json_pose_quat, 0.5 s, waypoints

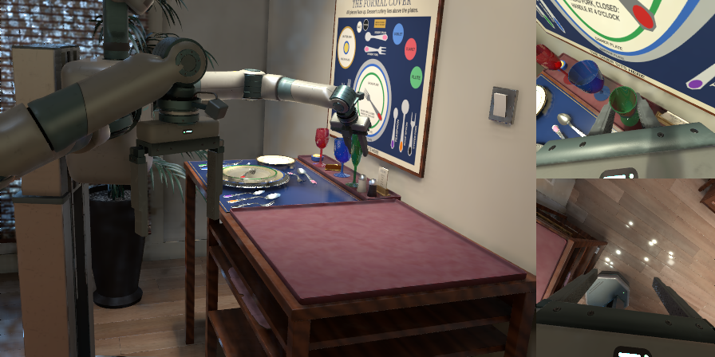R 274 -551 221, 0 0 -100, -77 -64 0, 128. L 783 498 129, 36 53 -77, 83 -56 0, 42. Base. Camera 380 -1439 532, 4 97 -26, 100 -3 4
{"right": {"position": [0.274, -0.551, 0.221], "rotation": [0.000, -0.906, 0.423, 0.000], "gripper": 0.128}, "left": {"position": [0.783, 0.498, 0.129], "rotation": [0.161, -0.831, -0.440, -0.302], "gripper": 0.042}, "base": [0.000, 0.000, 0.000]}

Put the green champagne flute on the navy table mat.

{"left": {"position": [0.773, 0.495, 0.144], "gripper": 0.038}}
